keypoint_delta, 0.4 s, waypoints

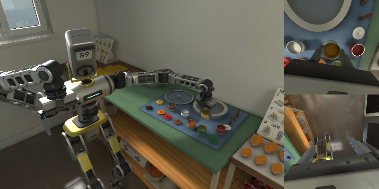R -300 439 577, 0 100 0, -75 0 -66, 110. L 378 722 1019, 15 98 10, 58 -1 -82, 52. Base. Camera 1641, -2 49 87, 100 4 0

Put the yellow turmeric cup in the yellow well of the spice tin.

R500500500 L452475629500500532481499489 B500500500
